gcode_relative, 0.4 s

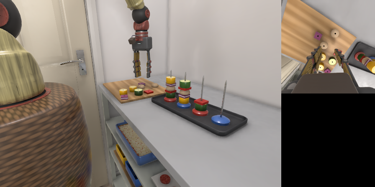R 589 40 100, 1 0 -100, 19 -98 1, 50. Camera -20 -510 279, 69 65 -33, 68 -74 -3

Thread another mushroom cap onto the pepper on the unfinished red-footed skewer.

G91 G1 X3.6 Y14.6 Z-24.5 A-0.3 B0.0 C0.4 S49.6
